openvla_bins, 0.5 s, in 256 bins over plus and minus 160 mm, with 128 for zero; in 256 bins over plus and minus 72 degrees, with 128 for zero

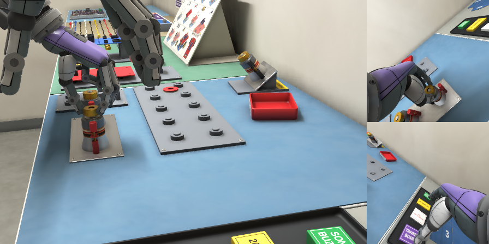R -91 -42 391, 4 94 34, 97 -11 20, 96, tips 15 -12 123, 21 106 124, 4 106 125, -13 107 122. L -159 -27 763, 3 94 34, -100 5 -5, 19, tips 14 -30 124, 24 -64 125, 5 -64 125, -10 -42 56. Base. Camera 302, -4 -94 -34

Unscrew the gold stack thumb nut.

128 128 128 128 128 128 255 128 128 128 128 128 128 128 128 128 128 128 128 128 127 128 124 36 94 10 128 128 128 128 128 128 128 128 128 128 128 128 128 128 128
